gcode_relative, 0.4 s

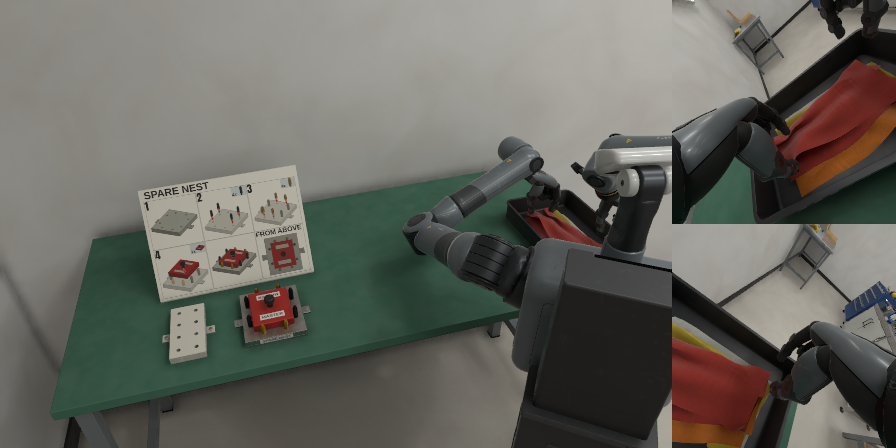R 512 -24 929, -3 7 -100, 61 -79 -7, 19, tips 17 21 124, 26 71 125, 6 44 75, -13 41 67. L 612 154 890, -1 -1 -100, -62 79 0, 25, tips 16 -18 124, 26 -75 125, 6 -44 75, -13 -40 67. Base. Camera -802 129 1778, 73 36 -58, 41 -91 -6

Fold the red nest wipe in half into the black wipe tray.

T1 G91 G1 X0.0 Y0.0 Z0.0 A0.0 B0.0 C0.0 S19.7
T2 G91 G1 X-1.4 Y0.5 Z-3.5 A-2.0 B-1.6 C0.0 S25.4
